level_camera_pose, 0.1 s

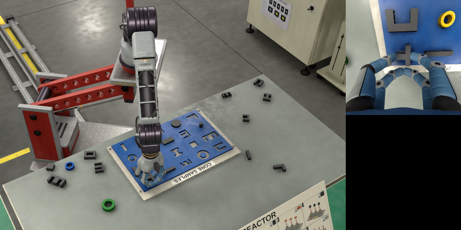R -61 1404 1112, 0 100 1, 84 0 54, 26, tips 18 -21 147, 18 21 147, -18 5 142, -18 -6 142. Base. Camera 1443, 1 69 72, 100 -1 0
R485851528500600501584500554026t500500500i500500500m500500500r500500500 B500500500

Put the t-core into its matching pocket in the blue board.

R485852528500600501584500554011t500518493i500474490m500491495r500509495
